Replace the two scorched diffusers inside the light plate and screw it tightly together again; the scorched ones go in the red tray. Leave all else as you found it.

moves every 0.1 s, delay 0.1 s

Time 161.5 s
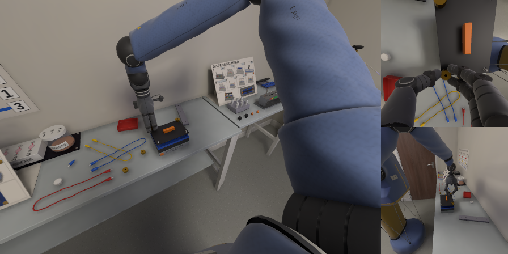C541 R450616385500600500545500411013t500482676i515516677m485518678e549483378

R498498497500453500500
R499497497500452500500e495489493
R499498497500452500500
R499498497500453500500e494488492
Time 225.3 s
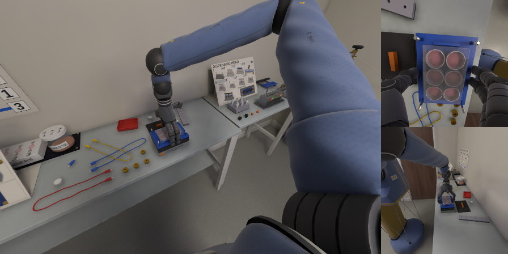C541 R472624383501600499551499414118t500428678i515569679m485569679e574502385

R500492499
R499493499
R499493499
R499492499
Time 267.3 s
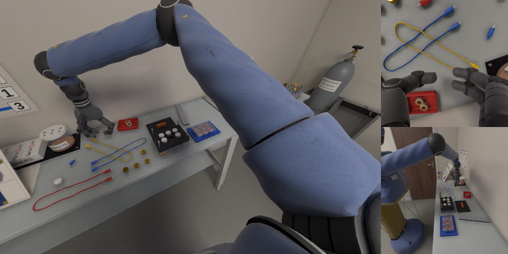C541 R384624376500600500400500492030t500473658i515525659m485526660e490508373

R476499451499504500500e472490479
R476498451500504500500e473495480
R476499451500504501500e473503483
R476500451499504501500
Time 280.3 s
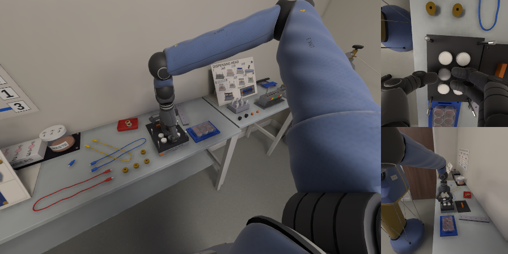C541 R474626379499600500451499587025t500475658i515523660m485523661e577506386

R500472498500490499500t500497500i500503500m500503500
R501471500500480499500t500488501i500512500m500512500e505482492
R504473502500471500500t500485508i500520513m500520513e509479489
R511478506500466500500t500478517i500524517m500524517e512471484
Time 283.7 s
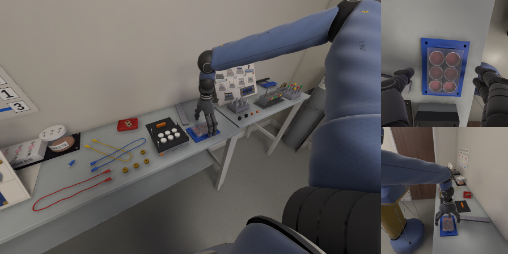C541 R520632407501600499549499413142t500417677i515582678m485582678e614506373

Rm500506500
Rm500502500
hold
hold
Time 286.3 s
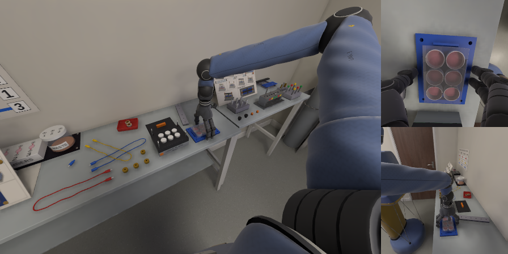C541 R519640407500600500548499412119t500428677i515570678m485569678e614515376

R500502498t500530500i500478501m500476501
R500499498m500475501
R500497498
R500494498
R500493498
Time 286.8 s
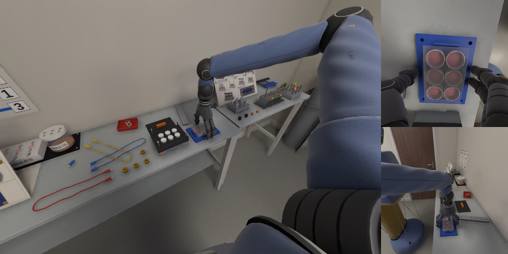C541 R519640407500600499548499412118t500429677i515569678m485569678e614514376

hold
hold
hold
R499491499
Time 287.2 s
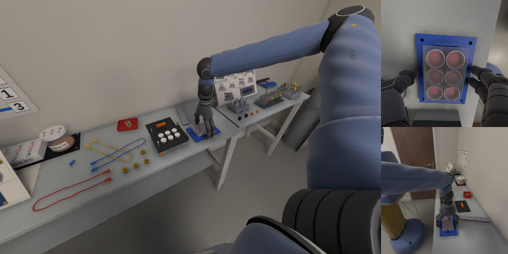C541 R519639406501600499548499412118t500429677i515569678m485569678e614514375

R499482499
R499469499
R499459499e505482491
R499452499e504479490
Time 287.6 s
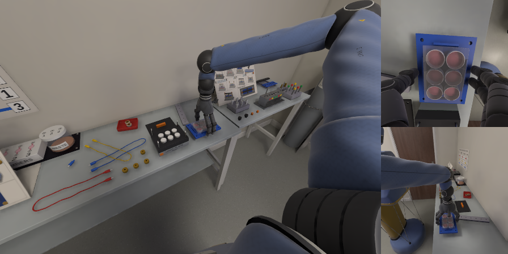C541 R519630406500600500548500412118t500429677i515569678m485569678e616511374

R497451498e502480491
R487458493e493481496
R474468487e482482502
R463482482500499499500e473486508
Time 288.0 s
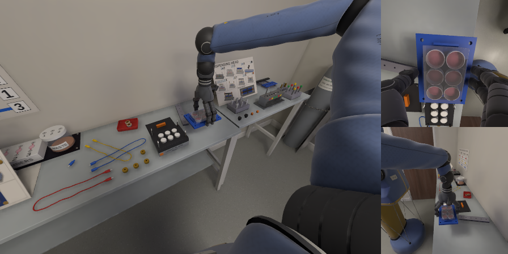C541 R515611405500600500548500412118t500429677i515569678m485569678e615502370

R457493478e467491512
R455498477e465494513
R455498477e465496513
R456498477e465495511
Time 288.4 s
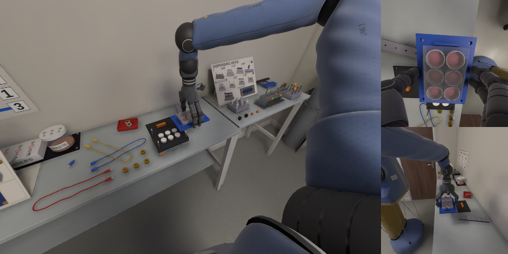C541 R497608396501600500549499413118t500429677i515569678m485569678e601495374

R456498477e464495510
R457500477e464497510
R460501479499499501500e466499509
R472506485e477504507
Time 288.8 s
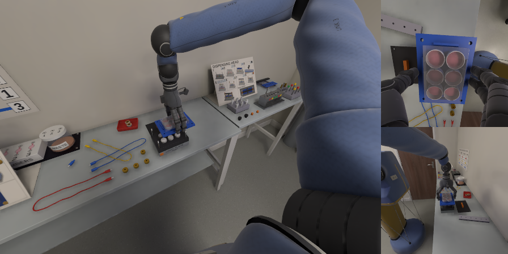C541 R478609386501600500549499413118t500429677i515569678m485569678e583493379

R485510491e488508506
R495506496
R499500499
hold
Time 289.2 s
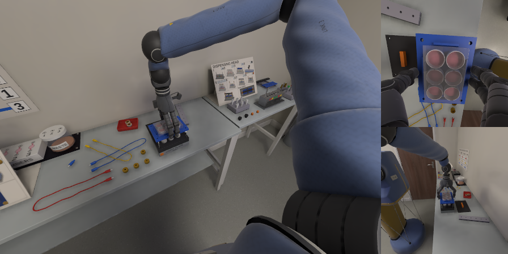C541 R472612383501600499549499413118t500429677i515569678m485569678e575493381

hold
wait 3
R500499498
R499501498
R499502498
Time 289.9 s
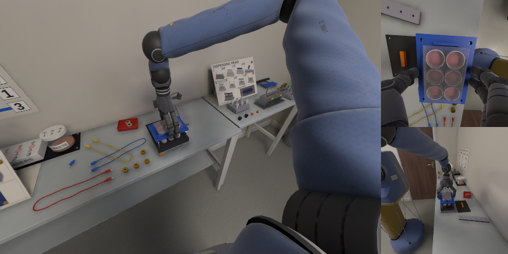C541 R472613383501600499549499413118t500429677i515569678m485569678e575494381

R499501499
R500500499
R500501498
R500501498
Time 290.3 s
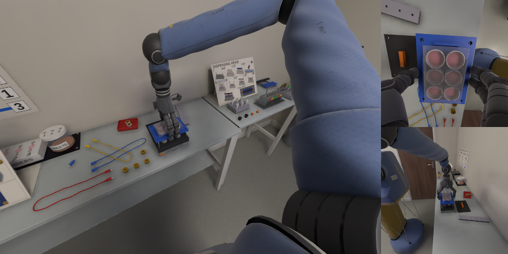C541 R472614383501600499549499413118t500429677i515569678m485569678e575495382

R499502499
R499502499
R499503498
R500503498
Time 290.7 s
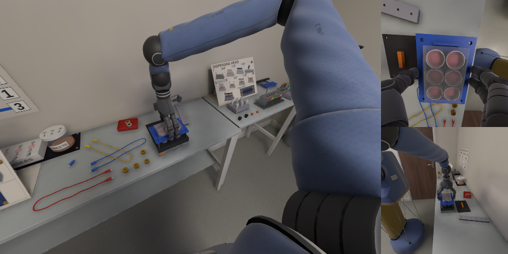C541 R472616383501600499549499413118t500429677i515569678m485569678e575496382

R500503499
R499503499
R499503499501500500500
R499503498
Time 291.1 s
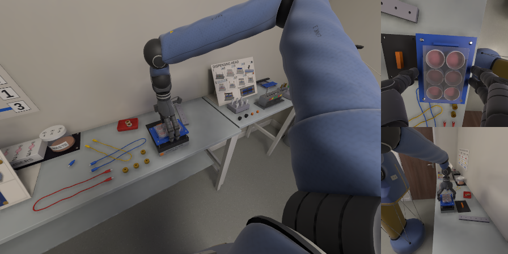C541 R472618383501600499549499413118t500429677i515569678m485569678e574497383

R500503498
R500504499
R499504499
R499503498
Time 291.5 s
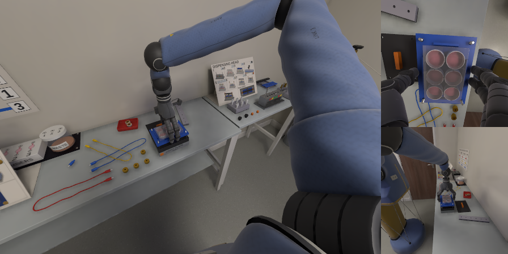C541 R472620383501600500549499413118t500429677i515569678m485569678e574499384

R500503498
R500503499
R499503499
R499503499
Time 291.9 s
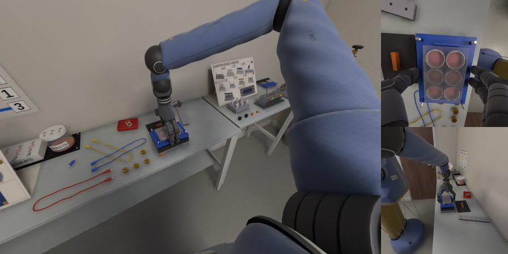C541 R472623383501600500549499413118t500429677i515569678m485569678e573500384

R500503499
R500503498e501502501
R500503498e500502501
R499502499e500503501
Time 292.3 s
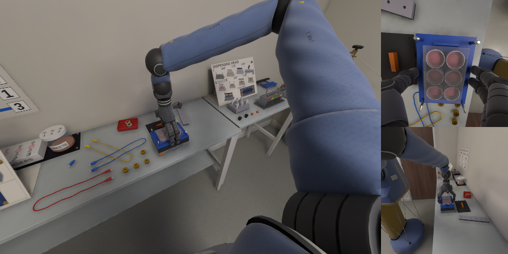C541 R472625383501600500549499413118t500429677i515569678m485569678e573501385

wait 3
Rt500515501i500489501m500488501
Rt500499500i500499500m500499500
Rt500498500i500501500m500501500
Rt500497500i500503500m500503500
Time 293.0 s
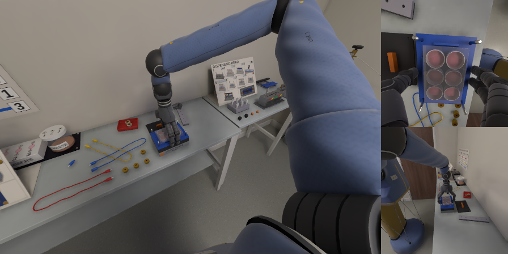C541 R472626383501600500549499413120t500427677i515570678m485570678e573501385

Rt500497500i500504500m500504500
Rt500493500i500507500m500507500
Rt500495500
Ri500503500
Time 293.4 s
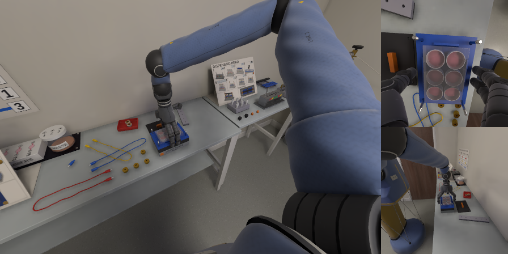C541 R472626383501600500549499413131t500422677i515576678m485576678e573501385

Ri500501500m500501500
Rt500501500
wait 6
R500494498
R500489498
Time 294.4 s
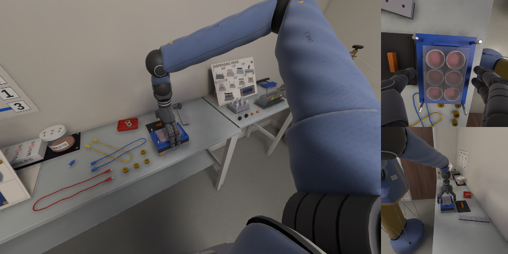C541 R472626383501600500549499413134t500421677i515577678m485578678e573501385

R499487499
R499487499
R499485499
R499483499t500504500i500496500m500495500
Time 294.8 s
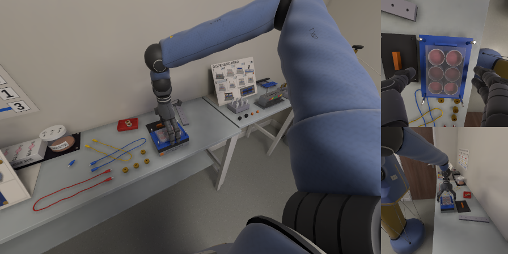C541 R472621383500600500549500413134t500421677i515577678m485578678e574499384

R499483500t500512500i500489500m500488500
R498484503i500489500m500488500
R495484509t500509500i500489500m500488500e498493497
R492485514t500505500i500489500m500487500e495493498
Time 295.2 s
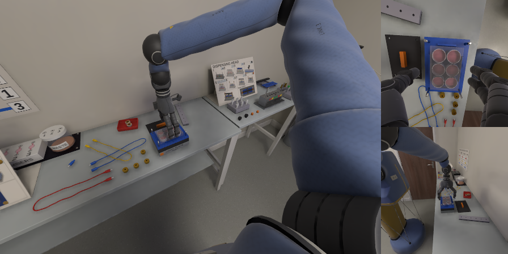C541 R472614384500600500549500413113t500431677i515568678m485567678e575496382

R491488516t500504500i500488500m500487500e493496499
R490491518t500505500i500488500m500487500e492499501
R489495521t500508500i500488500m500488500e490501502
R488498523t500509500i500488500m500488500e488502503
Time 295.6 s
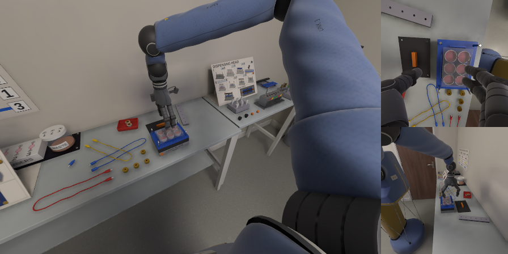C541 R468609393501600499549499413094t500437677i515554678m485552678e571493382

R488499524t500509500i500488500m500488500e487505504
R488498524t500509500i500488500m500488500e486505504
R488499523t500509500i500488500m500488500e485503503
R488499523t500512500i500488500m500488500e485503503
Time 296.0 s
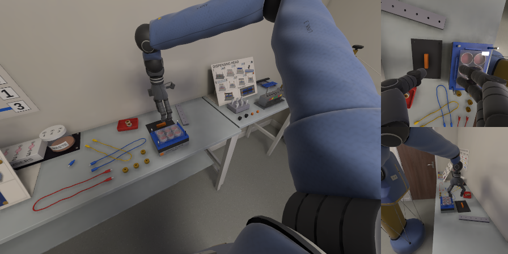C541 R463609404501600499549499413069t500448677i515540678m485538678e565493383

R488502522t500512500i500489500m500495500e485506504
R489506520t500512500i500494500m500495500e485507504
R490510519t500512500i500496500
R491512517t500504500i500499500m500499500
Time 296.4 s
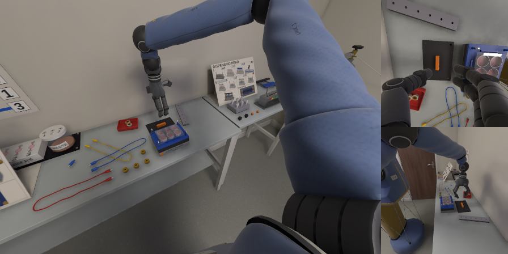C541 R458612414501600499549499413045t500462677i515529678m485529678e558495384

R494516511t500505499i500494499m500494499
R497519505t500503500i500499500m500499500
R499522501t500506499i500496499m500497499
R499522500t500515496i500491497m500491497
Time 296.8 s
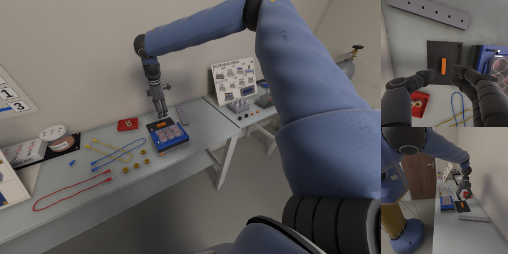C541 R456620419501600499549499413036t500468676i515526678m485526678e554500386

R499518499t500501500i500501500m500500501
R500513498t500499501i500504501m500503501
R500509498
R500508498
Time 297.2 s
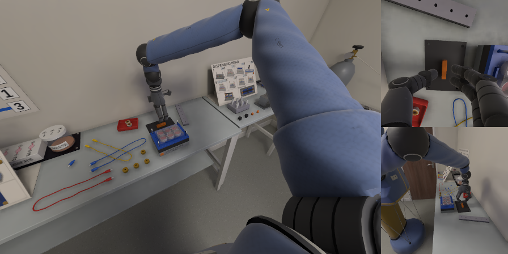C541 R456628419501600499549499413031t500472676i515525678m485525678e553505388

hold
R499501499
hold
hold
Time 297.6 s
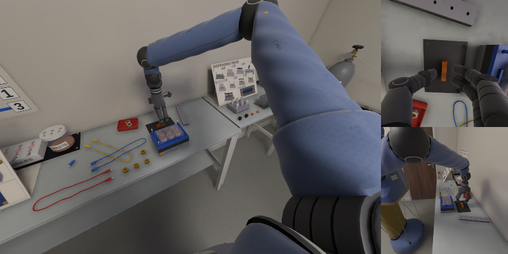C541 R455630419500600499549499413033t500471676i515527678m485527678e553507388

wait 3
R498504498
R496510497e494506502
R497512497
R498511497
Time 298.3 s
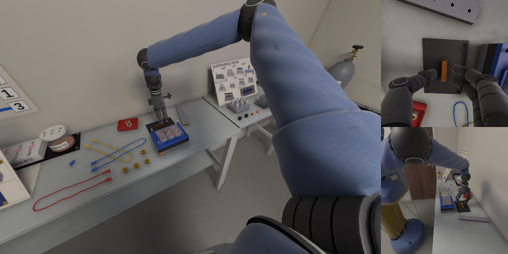C541 R455632419500600499549499413033t500471676i515527678m485527678e552508389

R499510498
R499508498
R499504498
hold
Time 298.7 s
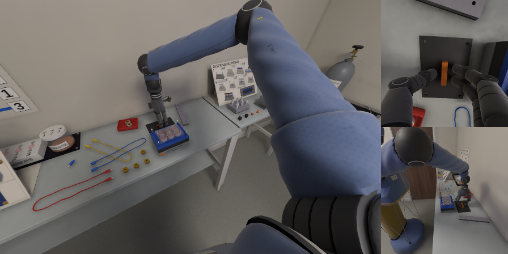C541 R454637418501600499549499413033t500471676i515527678m485527678e551510390

hold
Rt500504500i500495500m500496500
hold
Rt500504500i500495500m500496500
Rt500504500i500495500m500496500
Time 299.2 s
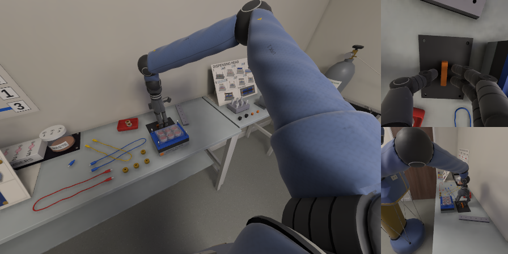C541 R454638418500600500549499413028t500474676i515524678m485525678e551511390

Rt500504500i500495500m500496500
Rt500504500i500495500m500496500
Rt500504500i500495500m500496500
Rt500504500i500495500m500496500
